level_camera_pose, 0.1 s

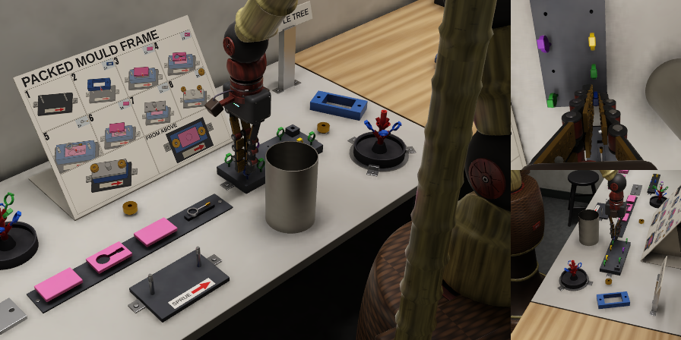R -22 877 1230, 0 100 0, 66 0 -75, 7. Camera 1739, 0 59 81, 100 1 0
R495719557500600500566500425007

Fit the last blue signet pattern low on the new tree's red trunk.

R495717557500600500566501425000
